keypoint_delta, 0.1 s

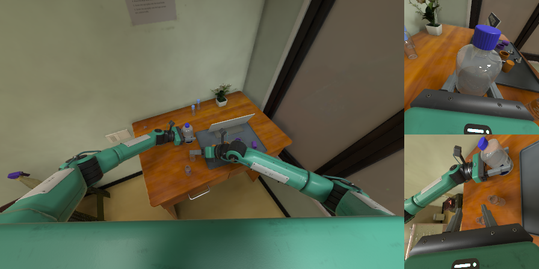R -31 618 376, -81 51 30, 59 67 45, 46. L -66 728 569, 86 36 37, 39 2 -92, 60. Base. Head -1 52. Camera 777, 0 79 62, 100 0 0

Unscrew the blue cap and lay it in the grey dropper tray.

R477450531520540515537542468 L500500500498500505502501496 B500500500
